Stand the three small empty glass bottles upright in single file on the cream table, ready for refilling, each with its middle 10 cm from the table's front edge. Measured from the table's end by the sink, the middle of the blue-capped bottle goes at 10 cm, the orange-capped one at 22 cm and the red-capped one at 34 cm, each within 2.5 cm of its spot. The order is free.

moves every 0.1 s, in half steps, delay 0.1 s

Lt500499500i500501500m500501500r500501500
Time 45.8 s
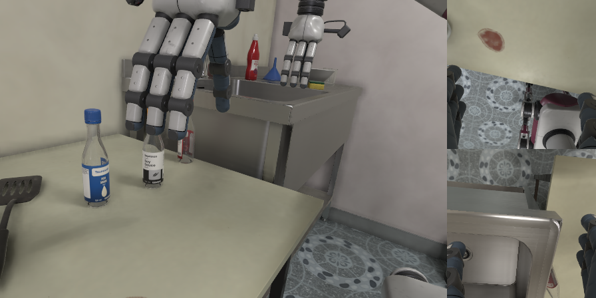C518 R550513432500600500459500409126t500425645i523574647m500574647r477574647e619437467 L493518328500600500542500591127t500576645i523426647m500426647r477426647e527440259

R503500506 L496500502500502500500t500491500i500509500m500509500r500509500
R508500515 L493498507500504502500t500488500i500512500m500512500r500512500
R516500536 L484494518502508504500t500489500i500511500m500511500r500511500
R526500555 L473490527503512508500t500491500i500511500m500511500r500511500
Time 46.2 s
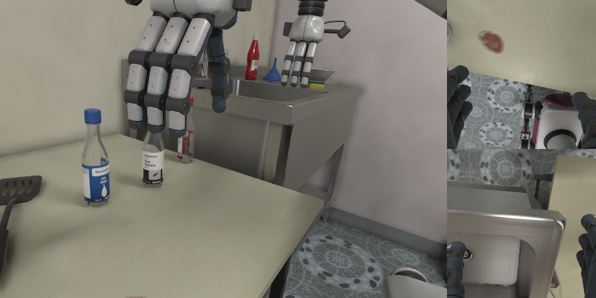C518 R551513434500600500458500409126t500425645i523574647m500574647r477574647e620437468 L492518329499600500543500590114t500567645i523436647m500436647r477436647e527440260

R532500569 L462490538503516510500t500493500i500511500m500511500r500511500
R532500573 L451490550503518510500t500494500i500511500m500511500r500511500
R527500559e543524521 L442492557503520510500t500494500i500511500m500511500r500511500e481510550
R519500540 L440496559505520511500t500493500i500511500m500511500r500511500e478518551
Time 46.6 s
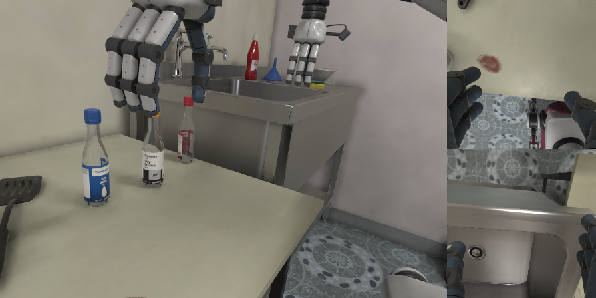C518 R558513448500600500459500409126t500425645i523574647m500574647r477574647e631441473 L483516338493600503554501584094t500559646i523448647m500448647r477448647e524439267

R508502521 L438500559505520511500t500492499i500511500m500511500r500511500
R503500508 L438500559505520511500t500491499i500511500m500511500r500511500
L438498561506520513500t500490500i500510500m500510500r500510500
L438500559506520513500t500490500i500505500m500505500r500505500
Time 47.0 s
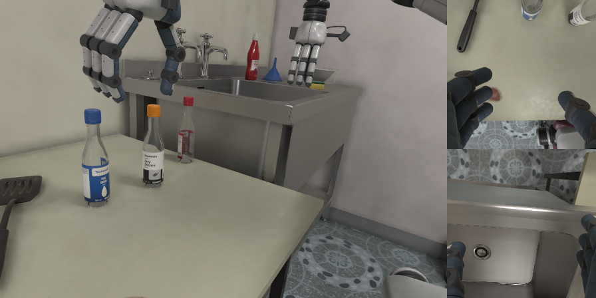C518 R559513452500600500459500409126t500425645i523574647m500574647r477574647e635444475 L470515351487599508566503575073t500551645i523460647m500460647r477460647e520443279

L438502559505520511500t500490500i500504500m500504500r500504500e484532558
L438502561505520511500t500490500
L438506559506520513500t500499500i500501500m500501500r500501500
L442510557506520513500t500493499i500506499m500506499r500506499
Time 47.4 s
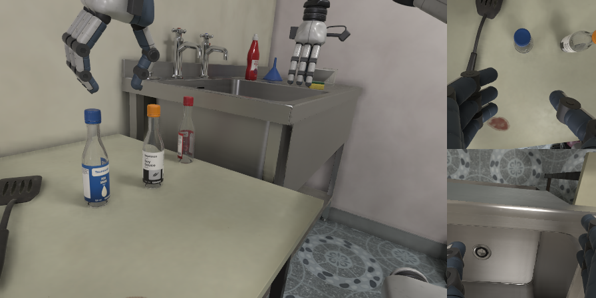C518 R559513452500600500458500409126t500425645i523574647m500574647r477574647e635443475 L456515364481597513576506565058t500541645i523465647m500465647r477465647e517449292

L449516548505518511500t500496500i500501500m500501500r500501500
L460522539503516512500t500492499i500504499m500504499r500504499
L472522523503512510500t500483497i500507499m500507499r500507499
L485518512503508506500t500499500i500498500m500498500r500498500
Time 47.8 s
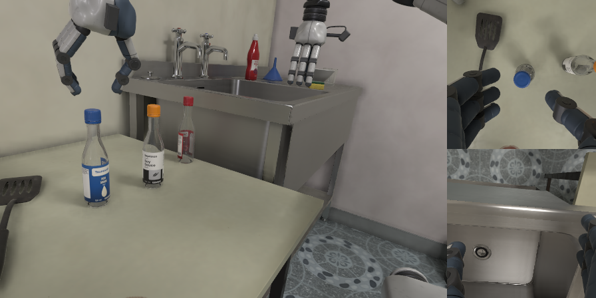C518 R559513452500600500458500409126t500425645i523574647m500574647r477574647e635443475 L446519374475595519583511554050t500536645i523468646m500468646r477468646e516457305

L494512505502504504500
L500504502500502502500
L500500500
Li500499500m500499500r500499500
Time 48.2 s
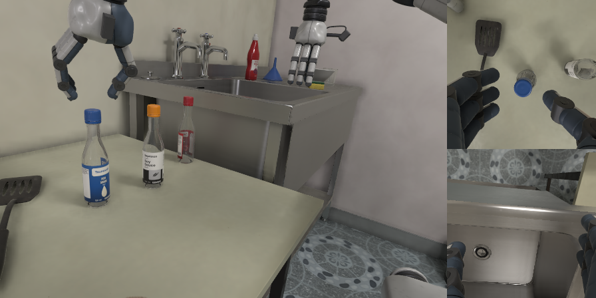C518 R559513452500600500458500409126t500425645i523574647m500574647r477574647e635443475 L445521375474594520585512552051t500534645i523467647m500467647r477467647e515459306

hold
L500506500
L500514500
L498530500
L498548500e494528497
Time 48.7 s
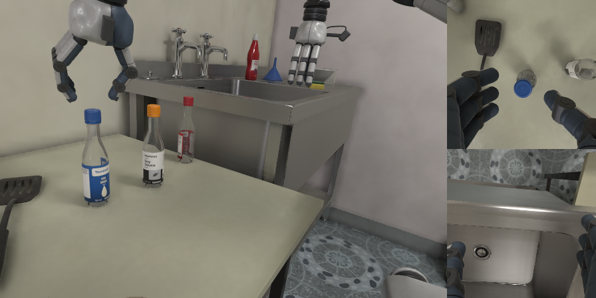C518 R559513452500600500458500409126t500425645i523574647m500574647r477574647e635443475 L445523375474594520584512552052t500535645i523466647m500466647r477466647e515459306

L498556500
L500556498t500499500i500501500m500501500r500501500
L500546500t500495500i500505500m500505500r500505500
L500534500
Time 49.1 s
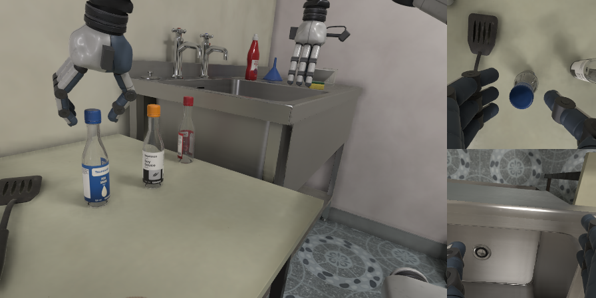C518 R559513452500600500458500409126t500425645i523574647m500574647r477574647e635443475 L445533374474594520584512552052t500535645i523466647m500466647r477466647e514465306

L500518500t500495500i500505500m500505500r500505500
Li500501500m500501500r500501500
Lt500493498i500503499m500503499r500503499
L500500500t500497500i500501500m500501500r500501500
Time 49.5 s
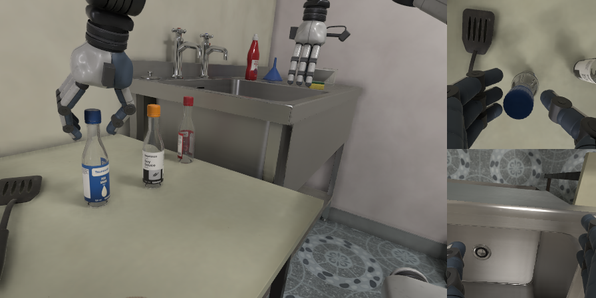C518 R559513452500600500458500409126t500425645i523574647m500574647r477574647e635443475 L445538374474594520584512552043t500531645i523471647m500471647r477471647e514467306

Lt500495499i500503500m500503500r500503500
Lt500494501i500507501m500507501r500507501
Lt500489500i500511500m500511500r500511500
Lt500490501i500512500m500512500r500512500
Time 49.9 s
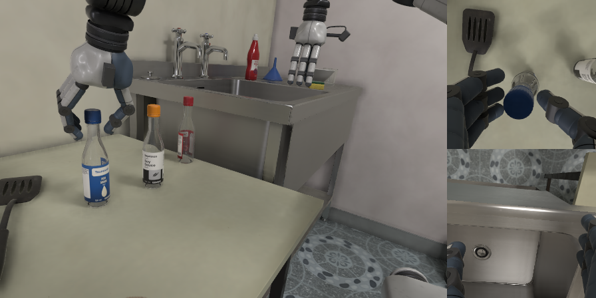C518 R559513452500600500458500409126t500425645i523574647m500574647r477574647e635443475 L445538374474594520584512552035t500526644i523474647m500474647r477474647e514467306

Lt500497499i500502499m500502499r500502499
Lt500494498i500503499m500503499r500503499
Lt500491496i500503498m500504498r500503498
Li500504499r500504499
